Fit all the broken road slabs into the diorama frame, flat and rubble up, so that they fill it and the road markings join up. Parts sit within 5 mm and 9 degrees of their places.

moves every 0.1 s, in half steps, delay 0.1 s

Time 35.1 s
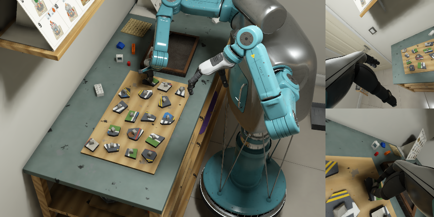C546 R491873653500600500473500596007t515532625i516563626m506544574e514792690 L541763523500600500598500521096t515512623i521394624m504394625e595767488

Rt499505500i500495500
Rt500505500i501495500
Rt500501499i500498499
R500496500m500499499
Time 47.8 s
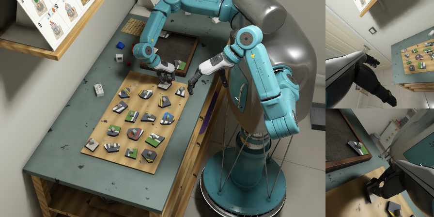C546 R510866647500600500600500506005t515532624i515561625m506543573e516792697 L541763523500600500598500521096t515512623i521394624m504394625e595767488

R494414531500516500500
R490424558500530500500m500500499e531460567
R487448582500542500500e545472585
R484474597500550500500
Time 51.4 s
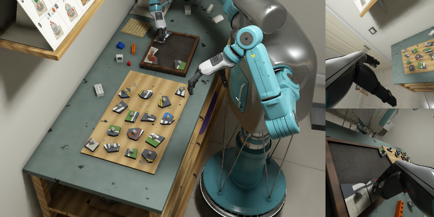C546 R504869726499600497524497403005t515532624i515561625m506544572e559796744 L541763523500600500598500521096t515512623i521394624m504394625e595767488

hold
Rt500499500i500500501
Ri500501500
Rt500498500i500502500
Rt500498500i500502499
hold
Ri499502500m500500501
Rt500499500m500500502
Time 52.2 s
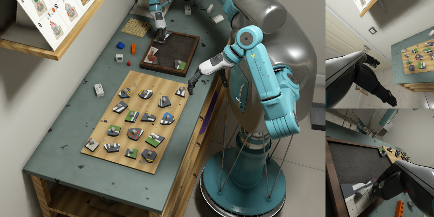C546 R504869726499600497524497403008t515530624i515563625m506544572e559796744 L541763523500600500598500521096t515512623i521394624m504394625e595767488

R500488500t500497500i499504500
R500470500i500503500
R500450484
R504436457500496500500
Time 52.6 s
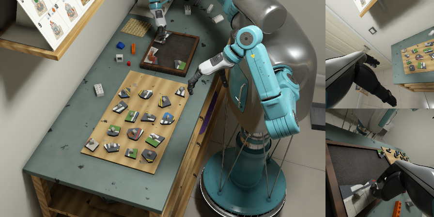C546 R504863725499600497524497403013t515527624i515566625m506544574e561796744 L541763523500600500598500521096t515512623i521394624m504394625e595767488

R509444427500494500500
R514466402500490500500
R518486389500488500500
R519496383499488498500
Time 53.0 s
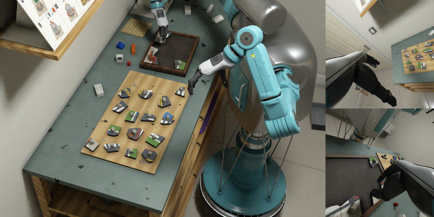C546 R506855706499600498530498405013t515527624i515566625m506544574e563795745 L541763523500600500598500521096t515512623i521394624m504394625e595767488

R524500383499490498500
R527502384500490500500e467488488
R529500385500488500500e458484481
R532500386500488500500e450484474
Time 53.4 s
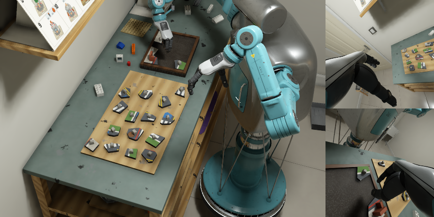C546 R512855681499600499538499408013t515527624i515566625m506544574e556793742 L541763523500600500598500521096t515512623i521394624m504394625e595767488

R537502385499488498500e445486468
R539502386499488498500e438484460
R539502386500488500500e435482455
R540504388500488500500e432482445
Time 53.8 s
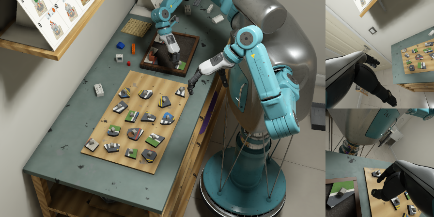C546 R521855654500600500547501412013t515527624i515566625m506544574e543789734 L541763523500600500598500521096t515512623i521394624m504394625e595767488

R540516397499490498500e433486438
R537534412497492499500
R526544439498494501500
R514542467498496501500
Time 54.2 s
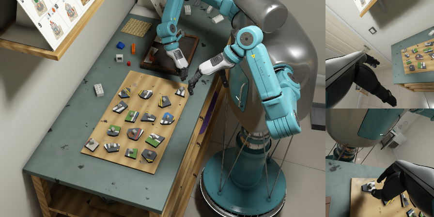C546 R527861638500600500552501414013t515527624i515566625m506544574e530788721 L541763523500600500598500521096t515512623i521394624m504394625e596767488

R507532487
hold
hold
hold
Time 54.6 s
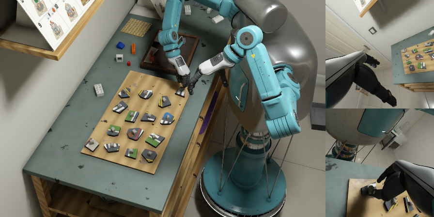C546 R528865637500600500552500415013t515527624i515566625m506544574e528790719 L541763523500600500598500521096t515512623i521394624m504394625e596767488

R499516498
R499530498i500501500
R498532501t500501500i500499500
R498526501502500499500t500502500
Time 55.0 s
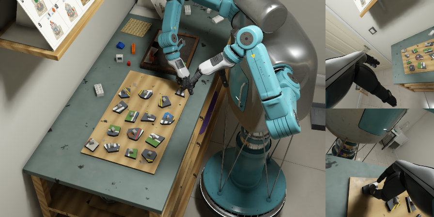C546 R527870637500600500552500415013t515527624i515566625m506544574e527792718 L541763523500600500598500521096t515512623i521394624m504394625e596767488

R500518500t500501500
R500512500t500501500m500500499
Rt500503500i500496500m500500501
Rt500504500m500500501
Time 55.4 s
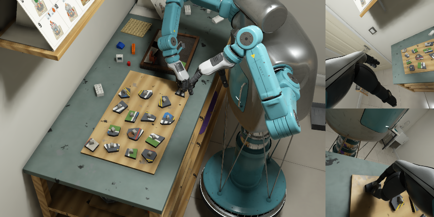C546 R527872637500600501552500415010t515529624i515565625m506544573e527793718 L541763523500600500598500521096t515512623i521394624m504394625e596767488

Ri500496500
Rt500503500i500496500
Rt500503500i500496500
Rt500503500i500496500
Rt500501500i500499500m500500499
R500498500i500499499
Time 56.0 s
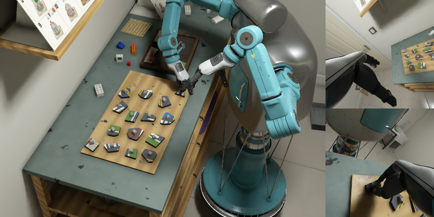C546 R527872637500600500552500415004t515533624i516560626m506544574e527793718 L541763523500600500598500521096t515512623i521394624m504394625e596767488

R500480500m500500498
R499458503
R494438523
R489432551m500500499
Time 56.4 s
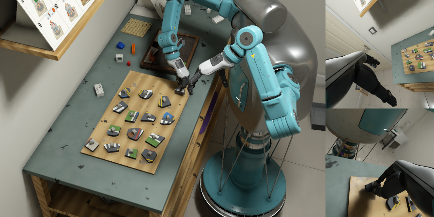C546 R527862640500600500552501415004t515533624i516560625m507544573e529790721 L541763523500600500598500521096t515512623i521394624m504394625e596767488

R482450585
R478476607500500500500
R477492619
R476498621
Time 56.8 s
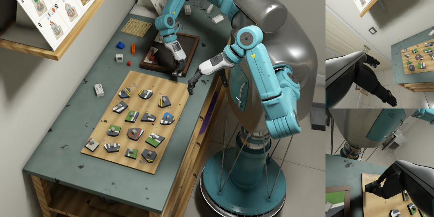C546 R523857660499600500552500415004t515533624i516560625m507544572e545791736 L541763523500600500598500521096t515512623i521394624m504394625e596767488

R479502622502502499500
R483504622
R486502623i500499500
R489500624
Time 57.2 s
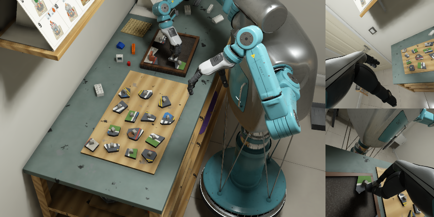C546 R519857686500600499551500414004t515533624i516560625m507544572e560794744 L541763523500600500598500521096t515512623i521394624m504394625e596767488

R491502625e549518519
R495502623e542516514
R498502624502502499500e533512507
R499502623e525506505
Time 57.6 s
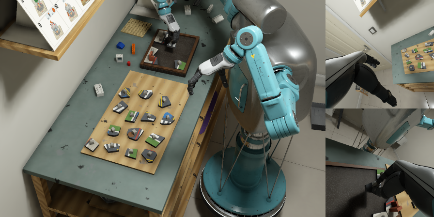C546 R518857712500600499551499414004t515533624i516560625m507544572e569797747 L541763523500600500598500521096t515512623i521394624m504394625e595767488

R504506614e514506501
R504510597e507504501
R504514572
R503514548
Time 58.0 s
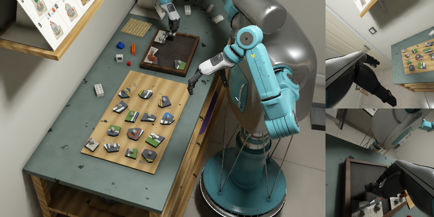C546 R519859732500600499550499414004t515533624i516560625m507544572e571798748 L541763523500600500598500521096t515512623i521394624m504394625e595767488

R501510524
hold
hold
hold
R499516498504504503500
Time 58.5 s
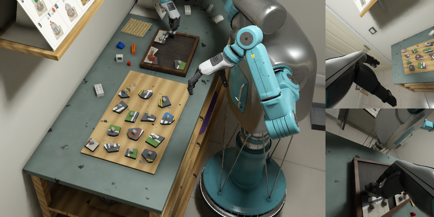C546 R519860735500600500550500414004t515533624i516560625m507544572e571798748 L541763523500600500598500521096t515512623i521394624m504394625e595767488

R501532497507506505500
R502532499506504503500
R500524500
R499516498
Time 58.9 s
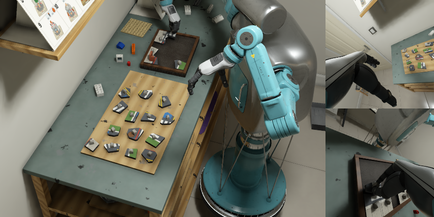C546 R519866735498600504548504412004t515533624i516560625m507544572e572798748 L541763523500600500598500521096t515512623i521394624m504394625e595767488

R499512498
R498510501
R499510503
R499508503
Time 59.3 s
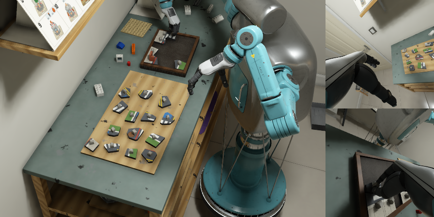C546 R519868735498600504548504412004t515533624i516560625m507544572e571798747 L541763523500600500598500521096t515512623i521394624m504394625e595767488

R498506501
hold
hold
hold
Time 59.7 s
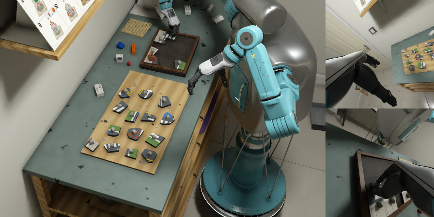C546 R519869735498600504548504412007t515531624i516561625m507544572e570798747 L541763523500600500598500521096t515512623i521394624m504394625e595767488

hold
Rt500501500i500499500
Rt500499500i500501500
Rt500498500i500502500
Rt500497500i500503500
hold
Ri499503500m500500501
Rm500500502
R500488500t500497500i499504500
R500468500i500503500
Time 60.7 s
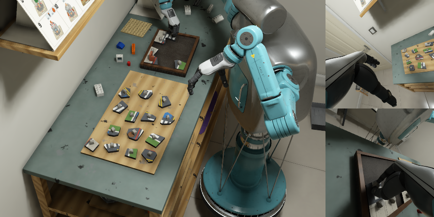C546 R519868735498600504548504412010t515529624i515564625m507544574e571798747 L541763523500600500598500521096t515512623i521394624m504394625e595767488

R499450489500490500500
R494440467500470500500
R490448447499454498500
R487468437499444498500
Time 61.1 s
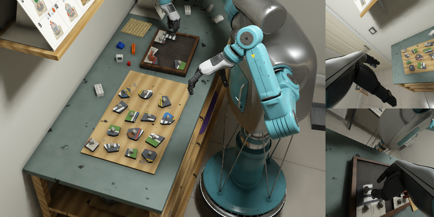C546 R518857729497600503564504423013t515527625i515566625m507544574e569797747 L541763523500600500598500521096t515512623i521394624m504394625e595767488

R485486433499440498500
R485496433500438500500e437478479
R485500433500438500500
R482500432500440500500
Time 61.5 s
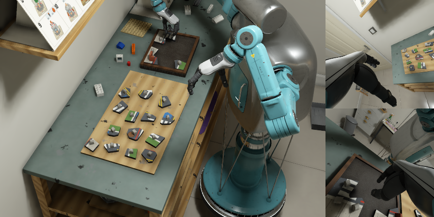C546 R514855715496600502591504460013t515527625i515566625m507544574e556793742 L541763523500600500598500521096t515512623i521394624m504394625e596767488

R484502432499440498500
R482500432499440498500
R482500432500440500500e437480454
R481498431500438500500
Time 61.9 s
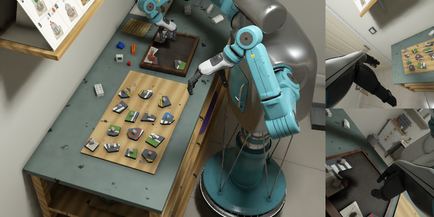C546 R511855700497600500600503504013t515527625i515566625m507544574e542789733 L541763523500600500598500521096t515512623i521394624m504394625e595767488

R480498432500438500500
R479500430500440500500
R480500429499440498500
R479500427499440498500
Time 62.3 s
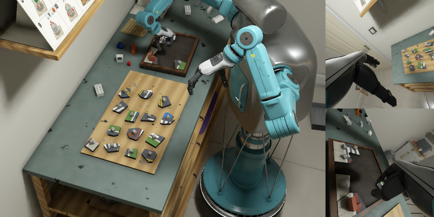C546 R506855685498600499588502548013t515527625i515566625m507544574e529787721 L541763523500600500598500521096t515512623i521394624m504394625e595767488

R479500427500440500500
R480500424500440500500e460486429
R479500423500440500500e464478424
R479500423500440500500e469474421
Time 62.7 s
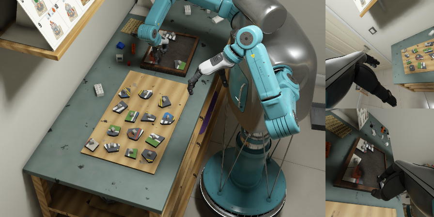C546 R501855666499600499553502585013t515527625i515566625m507544574e520784705 L541763523500600500598500521096t515512623i521394624m504394625e595767488

R479500423500440500500e476480425
R480498420498440501500e480486424
R483500416498440501500
R483500416501440502500
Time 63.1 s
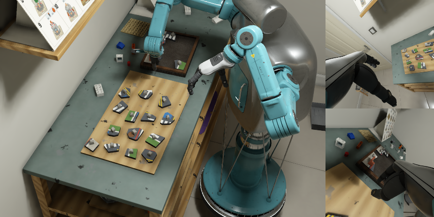C546 R497855649500600498510502599013t515527625i515566625m507544574e515781688 L541763523500600500598500521096t515512623i521394624m504394625e595767488

R482500415501440502500
R485500413500440500500
R487500412498440501500
R489500411498440501500
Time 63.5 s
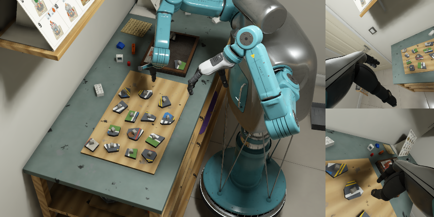C546 R494855632500600499471501596013t515527625i515566625m507544574e514780673 L541763523500600500598500521096t515512623i521394624m504394625e595767488

R491500410500440500500
R492500409500440500500
R497500409498440501500
R499500408498440501500
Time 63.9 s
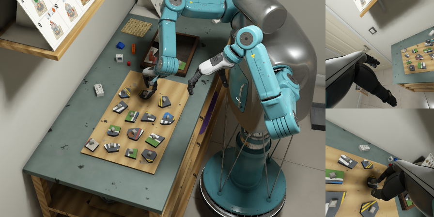C546 R492855613501600500432501573013t515527625i515566625m507544574e515780661 L541763523500600500598500521096t515512623i521394624m504394625e595767488

R500500407498440501500
R502500406498440501500
R505500407498440501500
R508500408498440501500e506518469
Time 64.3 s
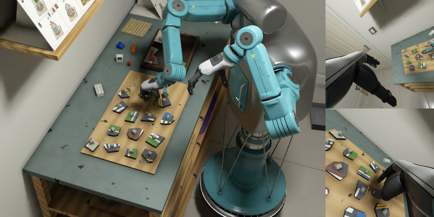C546 R492855592501600500407501536013t515527625i515566625m507544574e518781651 L541763523500600500598500521096t515512623i521394624m504394625e595767488

R510502408498440501500e501540477
R512506408498440501500e499560478
R513516414498444501500e501568481
R514532424498450501500e505570484
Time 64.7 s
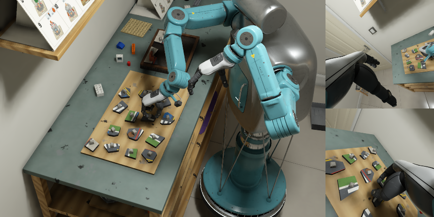C546 R495857573500600501400501493013t515527625i515566625m507544574e518792646 L541763523500600500598500521096t515512623i521394624m504394625e595767488

R511540444498462501500e507566487
R507540467498476501500e506558494
R503532485e504540500
R501516497497498499500e502520504
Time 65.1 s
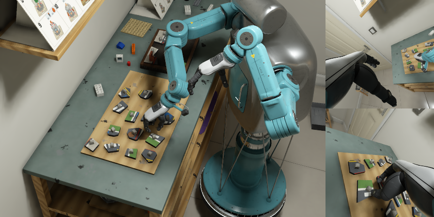C546 R497864564500600501404500474013t515527625i515566625m507544574e520803643 L541763523500600500598500521096t515512623i521394624m504394625e595767488

hold
hold
R500502500
R499508498
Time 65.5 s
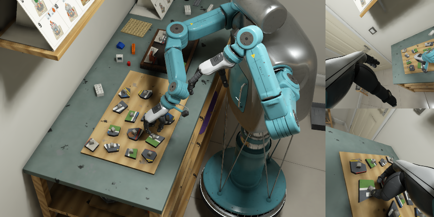C546 R497865564500600500404500473013t515527625i515566625m507544574e520804644 L541763523500600500598500521096t515512623i521394624m504394625e595767488

R500522500e503528501
R500530500t500501500e505542502
R500530500e506536503
R500522500t500502500e505522502
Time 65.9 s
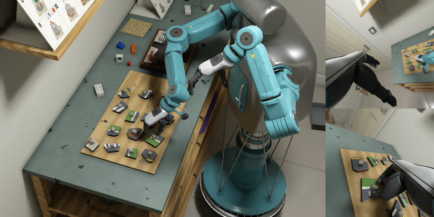C546 R497870564500600500404500474013t515527625i515566625m507544574e521811644 L541763523500600500598500521096t515512623i521394624m504394625e595767488

R500514500t500503500i500499500m500500499
R500508500i500498500m499500500
Rt500505500i500496500
Rt500505500i500495500m500500501
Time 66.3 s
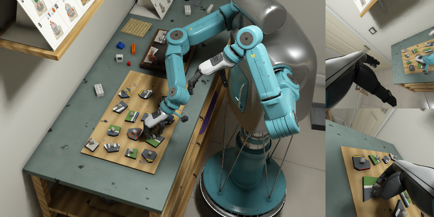C546 R497872564500600500404500474008t515531625i515564625m506544574e521812644 L541763523500600500598500521096t515512623i521394624m504394625e595767488

R500500500t500505500i500495500
Rt500505500i500495500
Rt500505500i501495500
Rt500502499i500498499m500500499
